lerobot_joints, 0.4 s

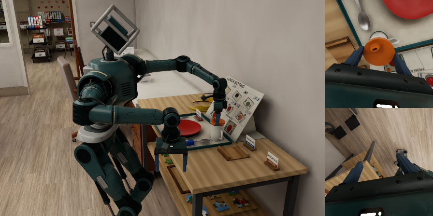R joints 105 73 -110 94 -86 84 -84, 444 -435 947, 0 0 -100, -97 -25 0, 92. L joints 95 23 -107 67 101 -77 -137, 574 149 913, 0 -1 -100, -2 100 -1, 78. Torso joints 387. Base. Camera 668 -1397 1562, -24 91 -35, 97 25 -1
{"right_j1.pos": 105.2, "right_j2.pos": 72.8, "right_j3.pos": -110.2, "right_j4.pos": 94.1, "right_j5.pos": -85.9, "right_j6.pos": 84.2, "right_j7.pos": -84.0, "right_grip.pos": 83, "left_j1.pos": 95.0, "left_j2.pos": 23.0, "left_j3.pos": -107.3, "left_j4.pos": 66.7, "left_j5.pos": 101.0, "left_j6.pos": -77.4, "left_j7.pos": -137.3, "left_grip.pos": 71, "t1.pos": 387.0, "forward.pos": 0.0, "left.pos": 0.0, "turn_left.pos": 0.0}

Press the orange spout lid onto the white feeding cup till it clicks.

{"right_j1.pos": 105.2, "right_j2.pos": 72.8, "right_j3.pos": -110.2, "right_j4.pos": 94.1, "right_j5.pos": -85.9, "right_j6.pos": 84.2, "right_j7.pos": -84.0, "right_grip.pos": 83, "left_j1.pos": 93.4, "left_j2.pos": 22.8, "left_j3.pos": -107.5, "left_j4.pos": 66.4, "left_j5.pos": 100.1, "left_j6.pos": -76.2, "left_j7.pos": -137.2, "left_grip.pos": 61, "t1.pos": 386.9, "forward.pos": 0.0, "left.pos": 0.0, "turn_left.pos": 0.0}
